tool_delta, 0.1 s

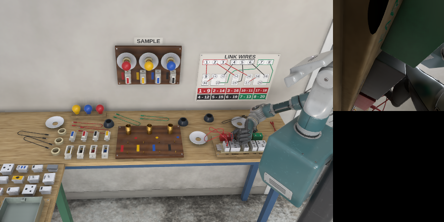R 352 998 1036, -96 18 -22, 23 0 -97, 0, tips 17 39 107, 19 53 109, 6 46 62, -10 43 56, -22 42 51. Base. Camera 1916, 2 63 78, 100 -3 0

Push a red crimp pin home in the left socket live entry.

R502500500500500500501t505526479i507473474m500500500r500500500l500500500 B500500500
